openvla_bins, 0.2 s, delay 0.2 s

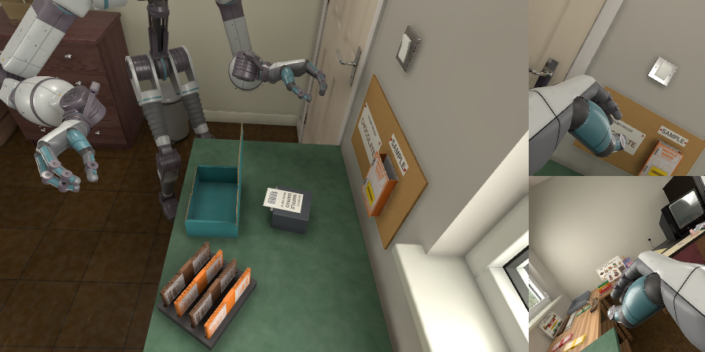R -400 3 703, 64 74 -22, -61 31 -73, 16, tips 22 40 153, 30 76 155, 6 77 155. L 156 -263 1003, 56 78 -29, -83 55 -12, 31, tips 22 -32 153, 30 -83 154, 6 -83 155. Base. Camera 1570, 7 -70 -71

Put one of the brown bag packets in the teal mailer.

128 128 128 128 128 128 34 128 128 128 128 128 128 128 128 128 128 128 128 128 128 128 66 128 128 128 128 128 128 128 128 128 123 103 136
